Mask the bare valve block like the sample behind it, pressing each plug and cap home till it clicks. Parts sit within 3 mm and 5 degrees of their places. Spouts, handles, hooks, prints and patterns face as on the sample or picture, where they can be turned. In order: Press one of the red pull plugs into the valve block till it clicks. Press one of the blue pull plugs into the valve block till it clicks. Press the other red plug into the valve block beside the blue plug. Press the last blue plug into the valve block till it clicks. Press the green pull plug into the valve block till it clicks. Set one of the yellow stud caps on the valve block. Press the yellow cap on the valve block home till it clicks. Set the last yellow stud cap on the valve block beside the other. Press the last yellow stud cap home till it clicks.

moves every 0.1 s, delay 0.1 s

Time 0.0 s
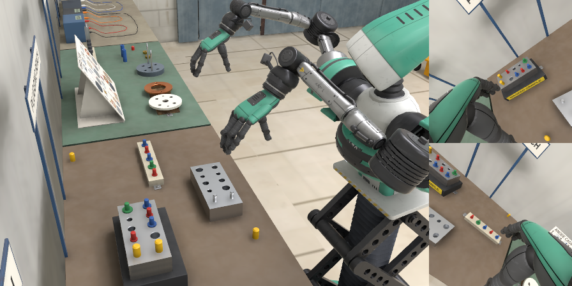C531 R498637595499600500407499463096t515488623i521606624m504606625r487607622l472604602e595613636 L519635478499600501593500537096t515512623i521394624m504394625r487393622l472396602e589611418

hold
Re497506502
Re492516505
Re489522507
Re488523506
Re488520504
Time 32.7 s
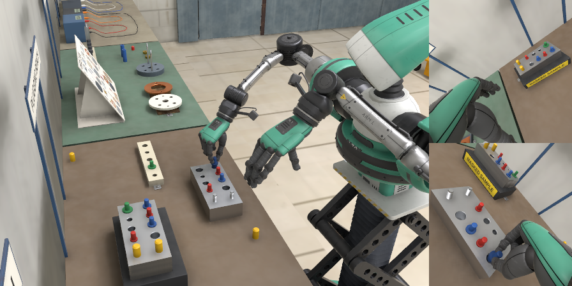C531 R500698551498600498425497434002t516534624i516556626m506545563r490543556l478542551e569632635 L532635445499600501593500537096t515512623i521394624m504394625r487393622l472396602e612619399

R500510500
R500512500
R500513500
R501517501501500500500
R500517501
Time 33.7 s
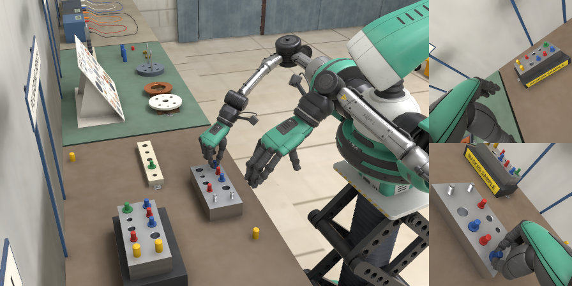C531 R500702551497600498425497433002t516533624i517555626m506545563r490543556l478542551e568634635 L532636445499600501593500537096t515512623i521394624m504394625r487393622l472396602e612620399

hold
hold
R500499500
hold
Rt500516495i502483493
hold
R500498501
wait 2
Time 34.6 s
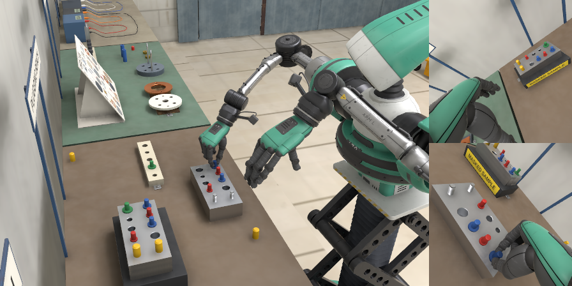C531 R500701551498600498425497433002t515534624i516556626m506545563r490543556l478542551e568633635 L532635445499600501593500537096t515512623i521394624m504394625r487393622l472396602e612619399

R500499501t501512496i502487495
R500500501t500504499i501496499
R500499501t500499500i500501500
R500497501t500499500i500501500
R499489500t500498500i500501500
R496481501t500498500i500502500
R483479503t500494500i499507500m500500502r500499501l500499501
R467481505t500494500i499508499m500499505r500499502l500500503
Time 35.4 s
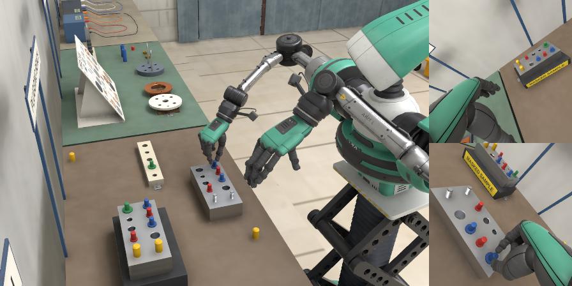C531 R498696552497600499425497434007t515531624i516559626m506545563r490543556l478542551e568633635 L532635445499600501593500537096t515512623i521394624m504394625r487393622l472396602e612619399

R455488507t500497500m500499504r500498506l501498505
R447495510m500498505r500499504l500499503
R445500510t500501500m500498504r500497504l501498505e471529482
R445503510m500499504r500498503
R445507510500500501500r500499503
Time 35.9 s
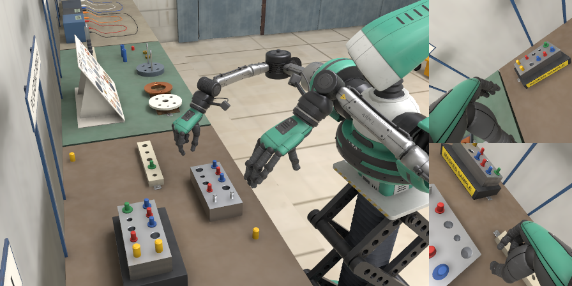C531 R475691556498600498425497434013t515527624i515566625m506542570r490540561l478540556e557646629 L532635445499600501593500537096t515512623i521394624m504394625r487393622l472396602e612620399

R448512509m500501502l500500502
R455514508r500500502l500500501
R463515507m500501502r500501502
R476515505
R487513503
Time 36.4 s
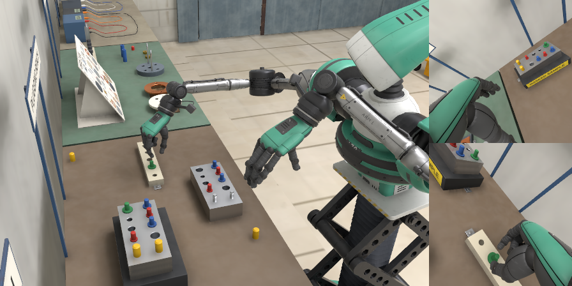C531 R448698560499600497425497433013t515527624i515567625m506543573r490540565l478539560e541658612 L532635445499600501593500537096t515512623i521394624m504394625r487393622l472396602e612620399

R495507502
hold
hold
hold
hold
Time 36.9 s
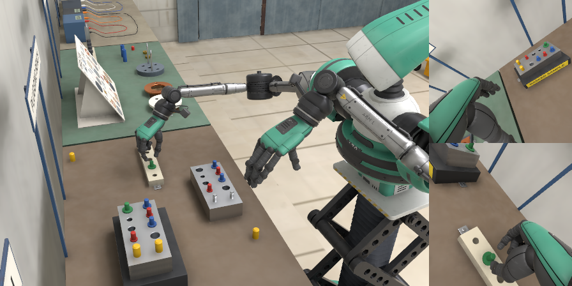C531 R445701561498600498425497434013t515527624i515567625m506543574r490540566l479539560e541658611 L532635445499600501593500537096t515512623i521394624m504394625r487393622l472396602e612620399

R501508500
R501515500t500503500i500498500
R501515499t500506500i500496500
R500511500i500496500
R500506500t500505500i500496500
